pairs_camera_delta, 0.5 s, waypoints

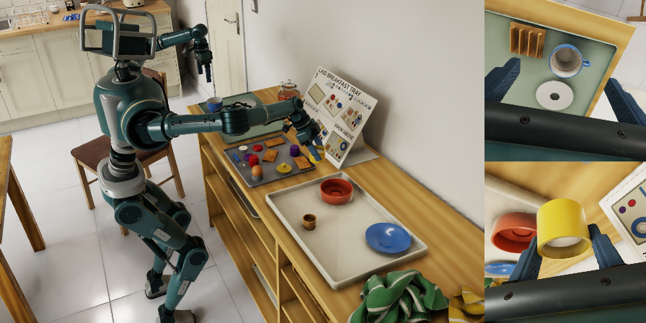R 289 -32 1598, 52 79 31, 36 -54 76, 58. L -179 -408 2037, 6 84 54, -39 -48 78, 110. Base. Camera 976, -6 -84 -55

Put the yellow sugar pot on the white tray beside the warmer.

R: position x=+2 y=+2 z=-5 rotation rx=-0.1 ry=+0.4 rz=+0.1 grip=-6 | L: position x=+0 y=+0 z=+0 | base forward=+0 left=+0 turn_left=+0.0
